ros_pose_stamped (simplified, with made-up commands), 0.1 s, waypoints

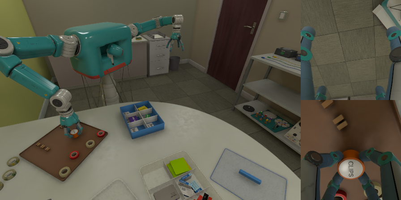R 281 -492 45, 0 0 -100, 92 38 0, 35, tips 0 -25 123, 25 0 123, 0 24 123, -24 0 123. L 363 455 275, 0 0 -100, 0 -100 0, 126, tips 0 73 123, 73 0 123, 0 -73 123, -73 0 123. Base. Camera 937 -741 645, -47 68 -56, 82 57 0
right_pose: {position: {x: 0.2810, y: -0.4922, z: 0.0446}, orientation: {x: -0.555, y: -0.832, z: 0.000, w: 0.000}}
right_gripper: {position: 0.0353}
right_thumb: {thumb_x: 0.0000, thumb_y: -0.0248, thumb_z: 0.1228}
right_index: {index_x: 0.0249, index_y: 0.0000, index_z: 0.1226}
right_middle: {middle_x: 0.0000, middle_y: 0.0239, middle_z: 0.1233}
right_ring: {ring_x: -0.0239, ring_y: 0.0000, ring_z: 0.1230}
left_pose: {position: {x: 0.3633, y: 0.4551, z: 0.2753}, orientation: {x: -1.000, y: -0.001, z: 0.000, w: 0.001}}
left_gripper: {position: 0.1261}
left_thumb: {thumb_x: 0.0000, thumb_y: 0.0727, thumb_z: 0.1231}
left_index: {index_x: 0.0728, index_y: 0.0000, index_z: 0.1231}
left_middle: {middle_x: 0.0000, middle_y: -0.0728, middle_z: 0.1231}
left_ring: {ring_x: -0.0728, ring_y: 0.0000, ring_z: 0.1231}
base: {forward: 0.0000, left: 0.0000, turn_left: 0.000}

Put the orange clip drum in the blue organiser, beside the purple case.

right_pose: {position: {x: 0.2844, y: -0.4894, z: 0.0624}, orientation: {x: -0.551, y: -0.834, z: 0.001, w: 0.000}}
right_gripper: {position: 0.0207}
right_thumb: {thumb_x: 0.0000, thumb_y: -0.0164, thumb_z: 0.1199}
right_index: {index_x: 0.0116, index_y: 0.0000, index_z: 0.1174}
right_middle: {middle_x: 0.0000, middle_y: 0.0110, middle_z: 0.1183}
right_ring: {ring_x: -0.0104, ring_y: 0.0000, ring_z: 0.1178}
left_pose: {position: {x: 0.3642, y: 0.4554, z: 0.2754}, orientation: {x: -1.000, y: 0.000, z: 0.000, w: 0.000}}
